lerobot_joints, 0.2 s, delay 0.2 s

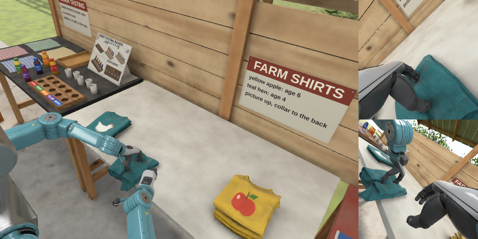R joints 102 71 -93 126 44 -33 49, 562 -198 102, 37 23 -90, 77 47 43, 44, tips 15 17 124, 21 77 126, 4 76 125. L joints 100 8 -92 81 48 -81 84, 630 -6 22, 1 0 -100, -99 -12 -1, 60, tips 15 -8 124, 21 -83 125, 4 -84 125. Torso joints 167. Base. Camera 150 -680 906, 61 52 -60, 67 -74 4
{"right_j1.pos": 101.8, "right_j2.pos": 71.1, "right_j3.pos": -92.6, "right_j4.pos": 126.3, "right_j5.pos": 44.0, "right_j6.pos": -32.7, "right_j7.pos": 48.7, "right_grip.pos": 46, "right_thumb_x.pos": 15.3, "right_thumb_y.pos": 17.0, "right_thumb_z.pos": 124.1, "right_index_x.pos": 21.1, "right_index_y.pos": 76.5, "right_index_z.pos": 125.6, "right_middle_x.pos": 3.7, "right_middle_y.pos": 76.5, "right_middle_z.pos": 125.5, "left_j1.pos": 99.8, "left_j2.pos": 8.2, "left_j3.pos": -91.5, "left_j4.pos": 81.0, "left_j5.pos": 47.7, "left_j6.pos": -81.1, "left_j7.pos": 83.9, "left_grip.pos": 63, "left_thumb_x.pos": 15.3, "left_thumb_y.pos": -8.3, "left_thumb_z.pos": 123.8, "left_index_x.pos": 20.8, "left_index_y.pos": -83.2, "left_index_z.pos": 125.2, "left_middle_x.pos": 4.3, "left_middle_y.pos": -83.5, "left_middle_z.pos": 124.9, "t1.pos": 166.6, "forward.pos": 0.0, "left.pos": 0.0, "turn_left.pos": 0.0}

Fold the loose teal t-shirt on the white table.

{"right_j1.pos": 101.9, "right_j2.pos": 71.0, "right_j3.pos": -92.6, "right_j4.pos": 126.2, "right_j5.pos": 44.2, "right_j6.pos": -32.7, "right_j7.pos": 48.5, "right_grip.pos": 47, "right_thumb_x.pos": 15.2, "right_thumb_y.pos": 17.3, "right_thumb_z.pos": 124.1, "right_index_x.pos": 21.0, "right_index_y.pos": 76.1, "right_index_z.pos": 125.6, "right_middle_x.pos": 3.7, "right_middle_y.pos": 76.4, "right_middle_z.pos": 125.5, "left_j1.pos": 99.8, "left_j2.pos": 8.2, "left_j3.pos": -91.5, "left_j4.pos": 81.0, "left_j5.pos": 47.8, "left_j6.pos": -81.1, "left_j7.pos": 83.9, "left_grip.pos": 60, "left_thumb_x.pos": 15.0, "left_thumb_y.pos": -9.4, "left_thumb_z.pos": 123.8, "left_index_x.pos": 20.7, "left_index_y.pos": -81.6, "left_index_z.pos": 125.2, "left_middle_x.pos": 4.3, "left_middle_y.pos": -82.7, "left_middle_z.pos": 124.8, "t1.pos": 166.4, "forward.pos": 1.4, "left.pos": 0.0, "turn_left.pos": 0.0}
